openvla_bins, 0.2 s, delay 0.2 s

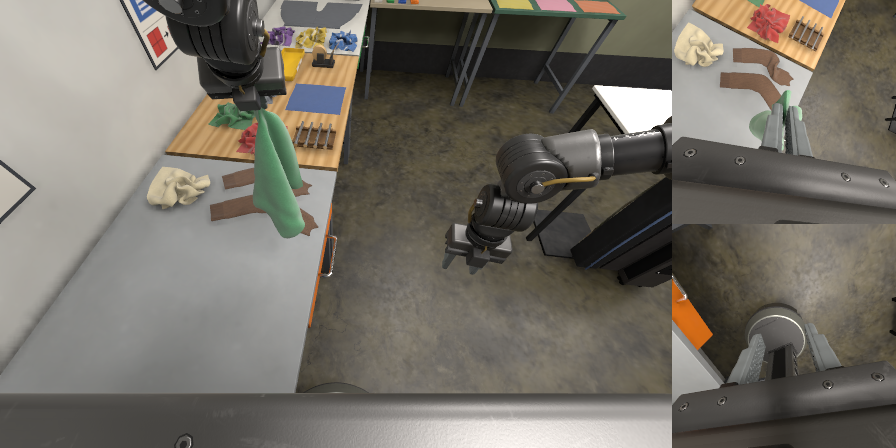R 281 95 644, 0 59 81, 97 19 -13, 50. L -137 -215 497, -7 -4 100, 99 -9 7, 6. Base. Head 0 54. Camera 1618, 0 -58 -81

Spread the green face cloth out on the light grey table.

128 128 128 128 128 128 115 128 128 128 128 128 128 16 129 128 123 128 128
